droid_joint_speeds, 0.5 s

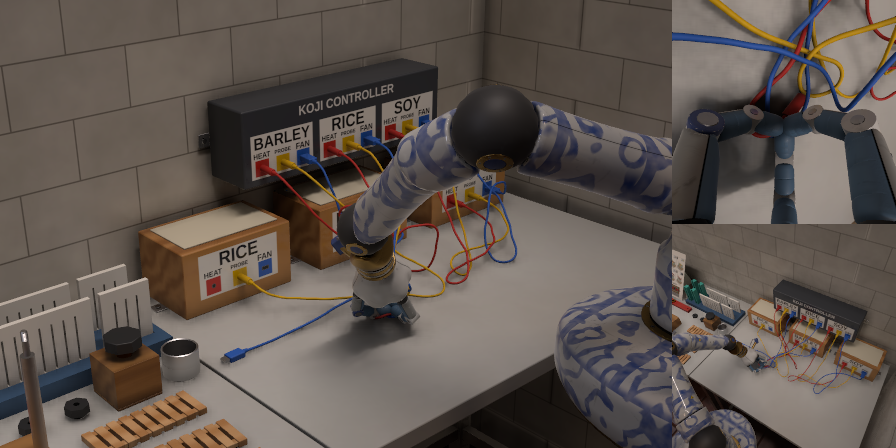R joints -71 64 -49 103 14 32 148, 514 128 813, 30 -52 -80, -55 -78 30, 0, tips 0 -9 131, 7 3 130, -7 4 131. Torso joints 536. Base. Camera -500 1107 1548, 70 -60 -38, -65 -76 -1

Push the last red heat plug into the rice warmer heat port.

[-0.05, -0.03, 0.01, 0.01, -0.05, -0.07, -0.07, 1.00, 0.000, 0.000, 0.000, 0.000, 0.000, 0.000, 0.000, 0.000, 0.000, 0.000, 0.000, 0.000, 0.000]
